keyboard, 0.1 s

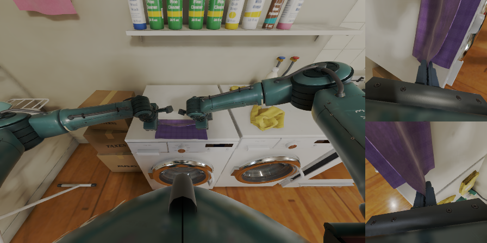R 118 440 439, 36 81 47, 0 -51 86, 2. L -128 434 426, 5 87 50, 0 50 -87, 2. Base. Head 0 45. Camera 1358, 0 71 71, 100 0 0

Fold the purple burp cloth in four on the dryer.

R> f5 s6 i2 x2 L> f5 s8 i2 x2
